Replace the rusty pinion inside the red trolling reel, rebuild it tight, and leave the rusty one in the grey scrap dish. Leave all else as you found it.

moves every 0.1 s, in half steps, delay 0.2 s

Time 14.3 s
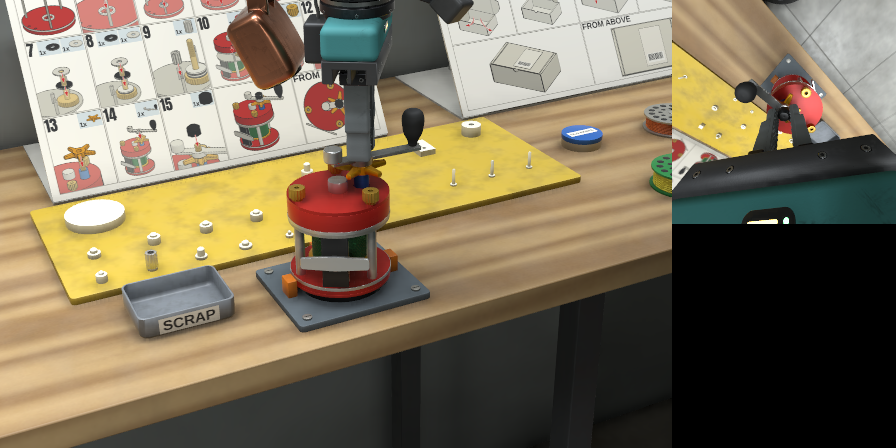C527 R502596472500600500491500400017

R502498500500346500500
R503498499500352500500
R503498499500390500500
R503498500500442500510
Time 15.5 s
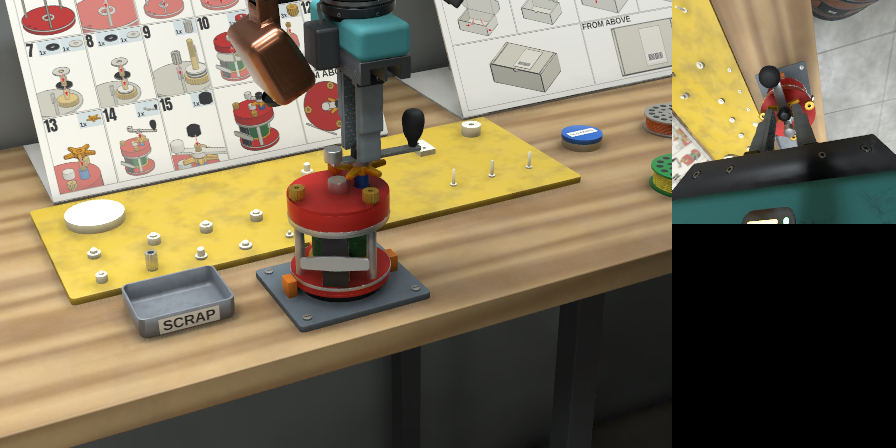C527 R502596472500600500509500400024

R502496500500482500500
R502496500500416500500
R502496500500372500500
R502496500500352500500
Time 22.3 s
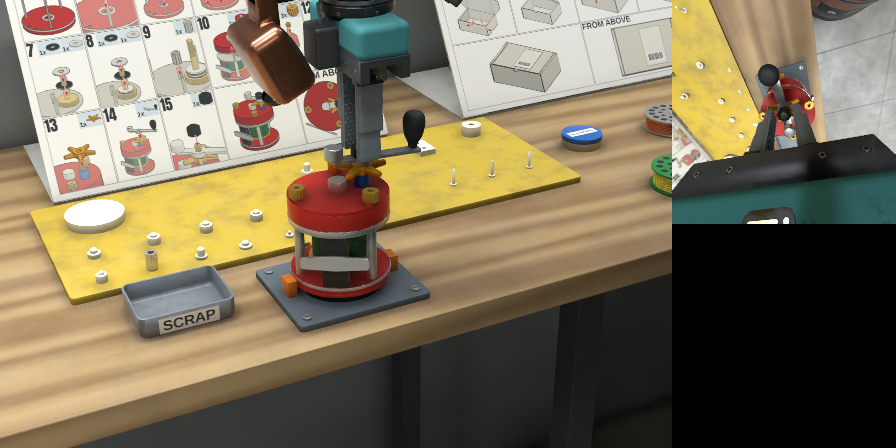C527 R502595472500600500509500400024

R502496500500482502500
R502496500500418500500
R502496500500374500500
R502496500500352500500
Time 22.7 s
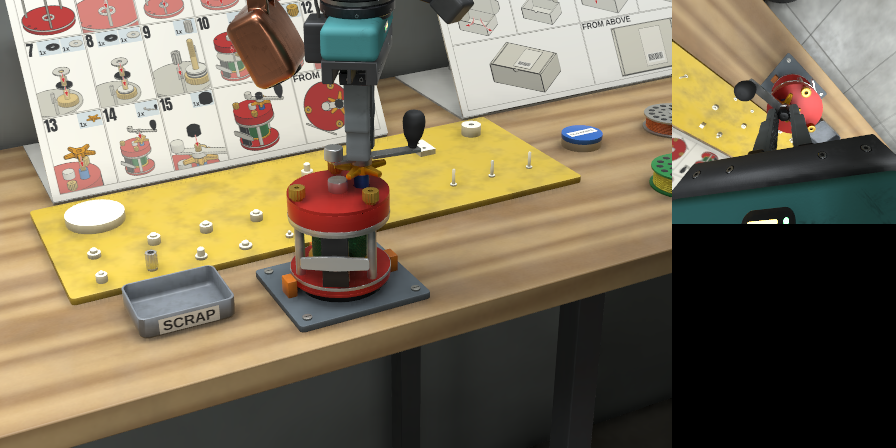C527 R502595472500600501498501400017

R502496500500346500500
R503496499500350500500
R503496499500390500500
R503496500500434500500
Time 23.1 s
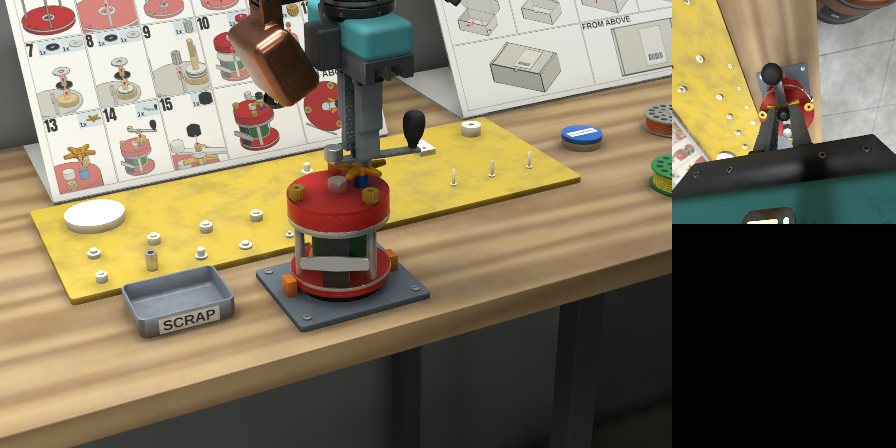C527 R502595472500600500562501422017

hold
hold
hold
hold
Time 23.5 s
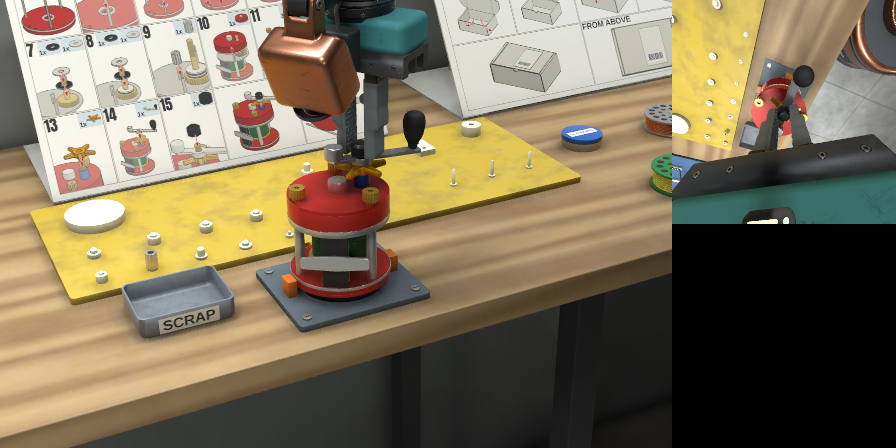C527 R502595472499600500587501451017

R503496501500546500510
R503496501500594500507
R503496501500634500500
R503498500500650500500
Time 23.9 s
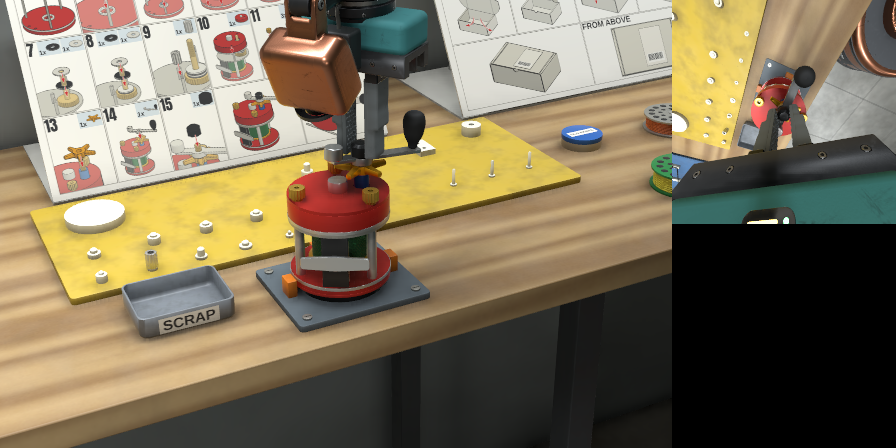C527 R502595472500600500578501437026

R503498500500654500500
R503498499500648500500
R502498499499610502500
R502498500500558502488
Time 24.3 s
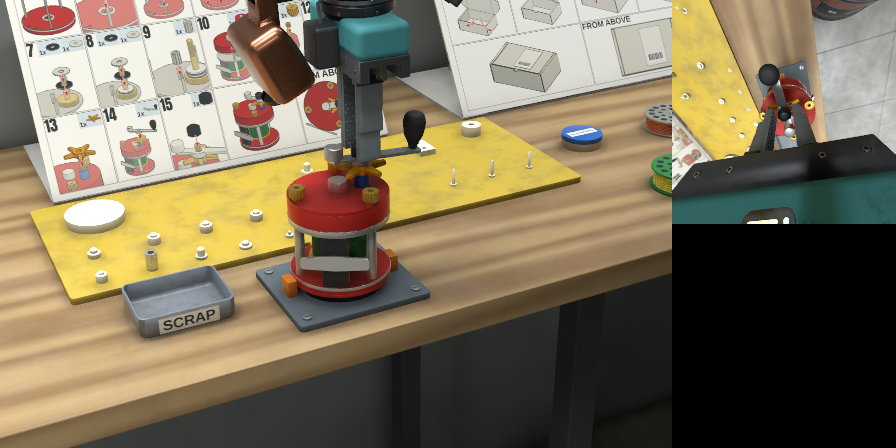C527 R502595472500600500519500402024

R502496500500482502500
R502496500500418500500
R502496500500374500500
R502496500500352500500
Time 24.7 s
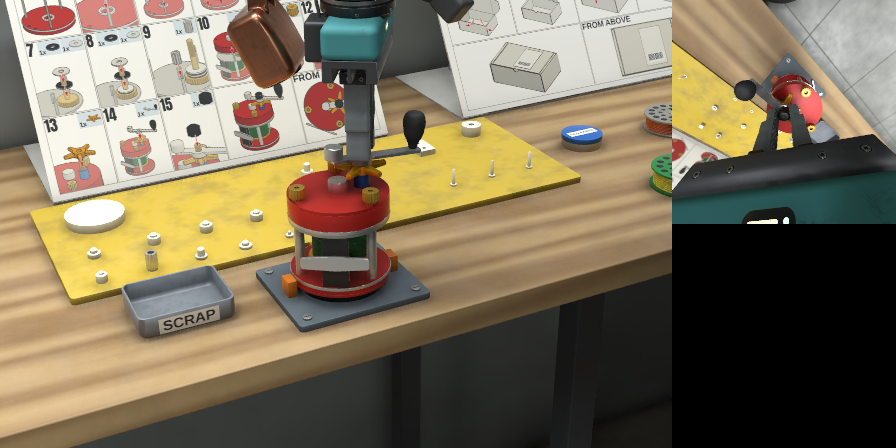C527 R502595472500600500498500400017

R502496500500346500500
R503496499500350500500
R503496499500390500500
R503496500500442500510
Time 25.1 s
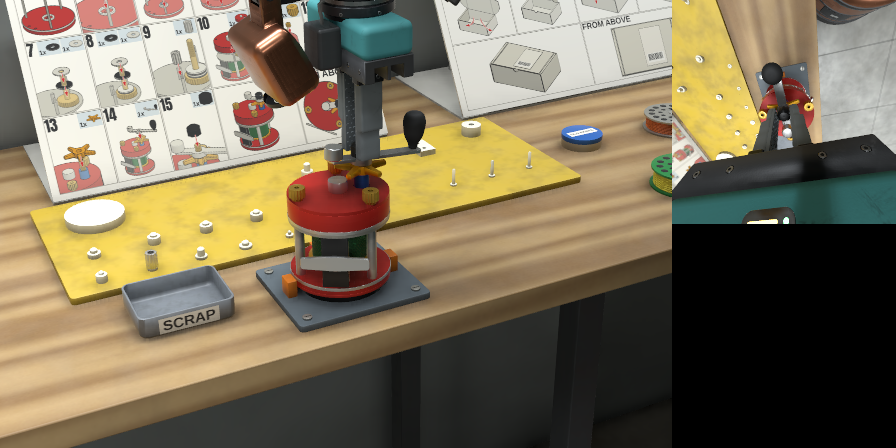C527 R502595472500600500570500428017

R503496500500518500507
R503496501500582500500
R503498501500626500500
R503498500501648502500
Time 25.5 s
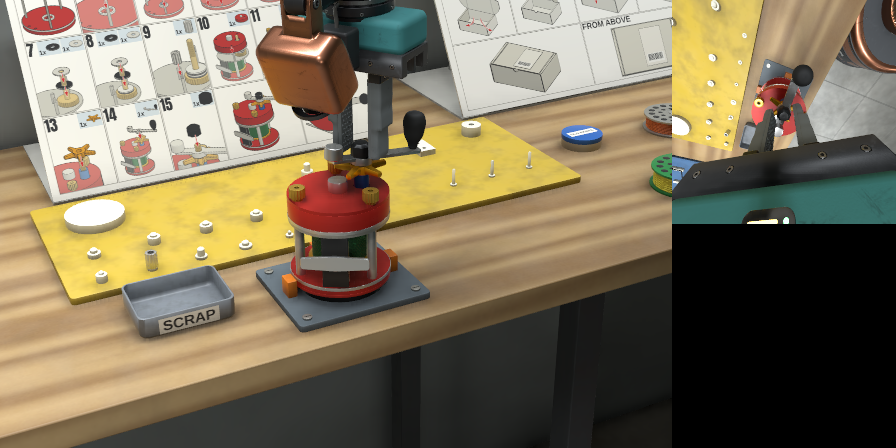C527 R502595472500600500581500442024

R503498500502654501500
R503498499502650501500
R502498499500610500500
R502498500500558500488
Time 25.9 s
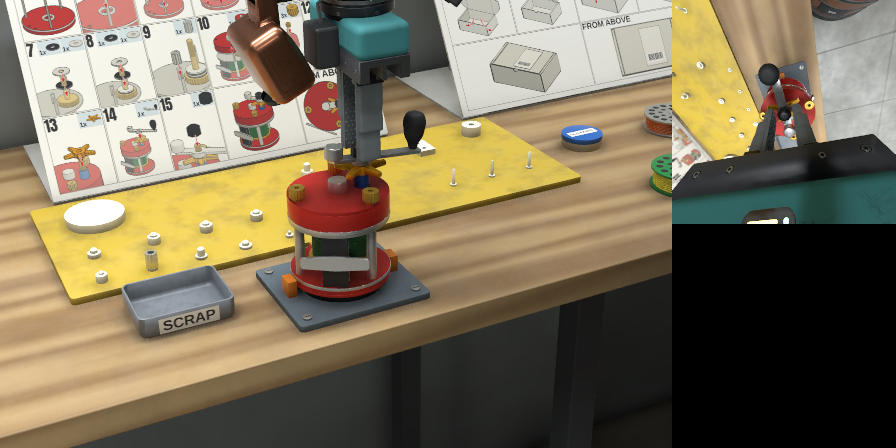C527 R502595472500600500519500402024

R502496500500482502500
R502496500500418502500
R502496500500374502500
R502496500500352500500
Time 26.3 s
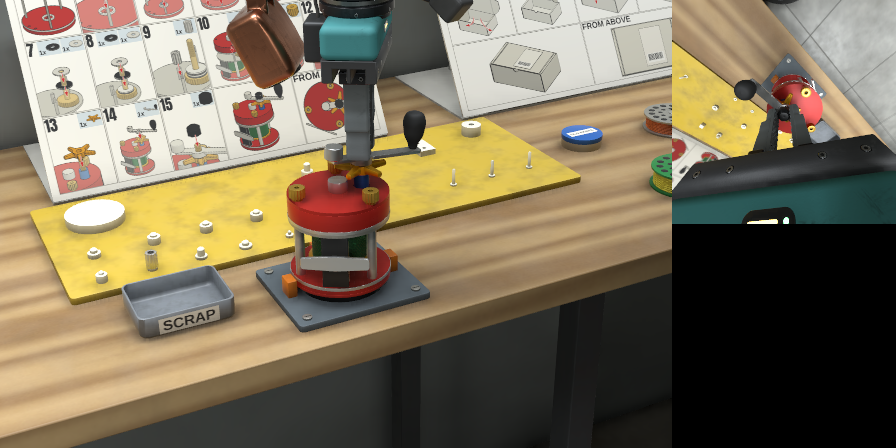C527 R502595472500600500498500400017

R502496500500346500500
R503496499500350500500
R503496499500390500500
R503496500500442500510
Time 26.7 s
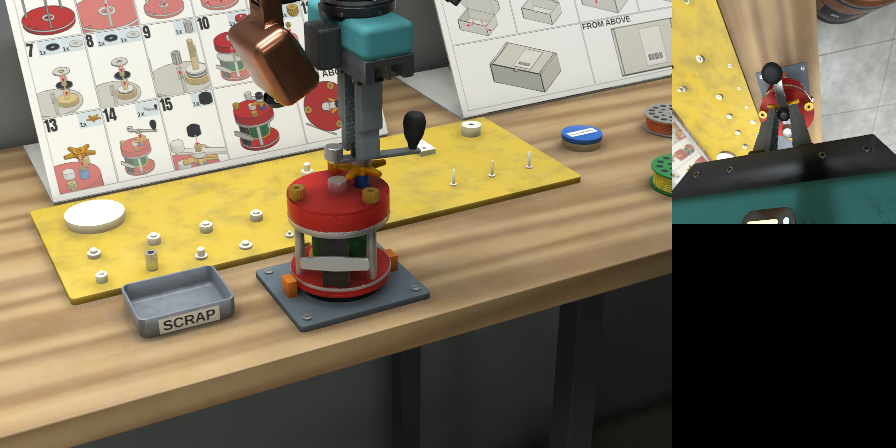C527 R502595472499600500570500428017

R503496500500518500507
R503496501500582500500
R503498501500626500500
R503498500500648500500
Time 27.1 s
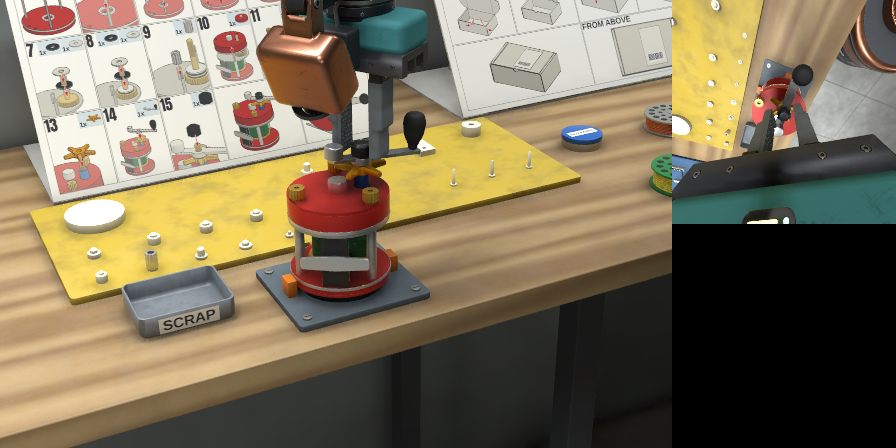C527 R502595472500600500581500442024

R503498500500654500500
R503498499500648500500
R502498499500610500500
R502498500500558500489
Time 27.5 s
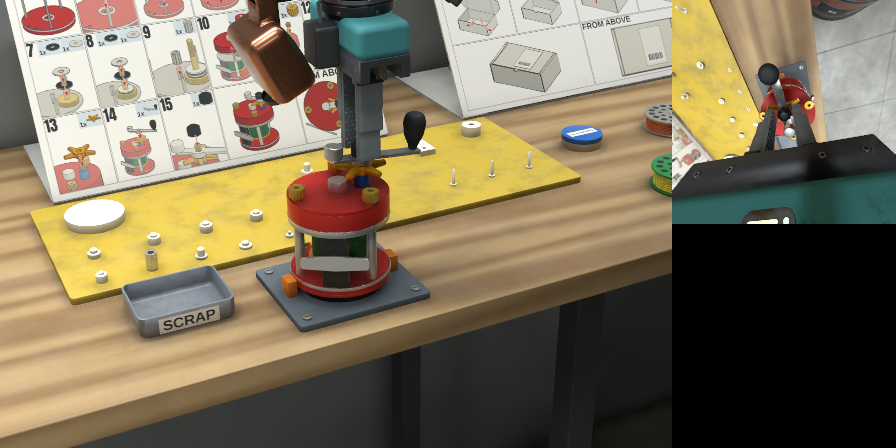C527 R502595472500600500519500402024

R502496500500482502500
R502496500500418502500
R502496500500374502500
R502496500500352500500
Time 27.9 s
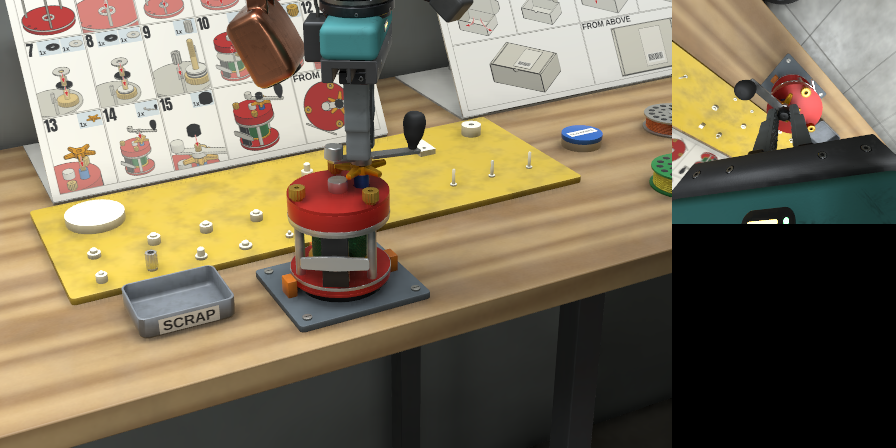C527 R502595472500600500499500400017

R502496500500346500500
R503496499500352500500
R503496499500390500500
R503496500500442500510
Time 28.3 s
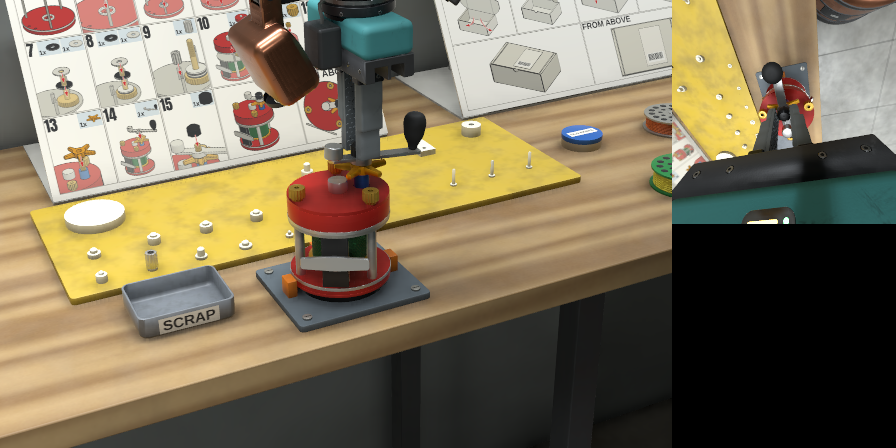C527 R502595472500600500562500422017

R503496500500518500507
R503496501500582500500
R503498501500626500500
R503498500500648500500
